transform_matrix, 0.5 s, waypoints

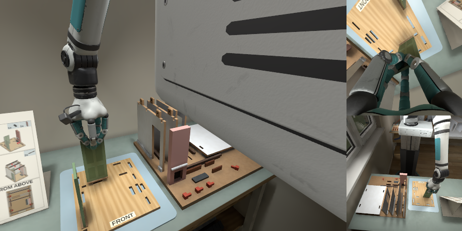R 586 252 179, -4 0 -100, 100 7 -4, 17, tips 0 -13 147, 6 -2 149, 10 16 146, -9 16 146, -8 -3 147. Base. Camera 58 258 469, 82 -45 -36, -46 -89 5
matrix: -0.073 0.997 -0.035 0.586 0.997 0.073 -0.004 0.252 -0.001 -0.035 -0.999 0.179; gripper: 0.017; thumb: 0.000 -0.013 0.147; index: 0.006 -0.002 0.149; middle: 0.010 0.016 0.146; ring: -0.009 0.016 0.146; little: -0.008 -0.003 0.147
base: 0.000 0.000 0.000

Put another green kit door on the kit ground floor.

matrix: -0.073 0.997 -0.035 0.587 0.997 0.073 -0.004 0.252 -0.001 -0.035 -0.999 0.174; gripper: 0.003; thumb: 0.000 -0.013 0.146; index: -0.001 0.001 0.146; middle: 0.008 0.012 0.144; ring: -0.008 0.011 0.144; little: -0.002 -0.001 0.143
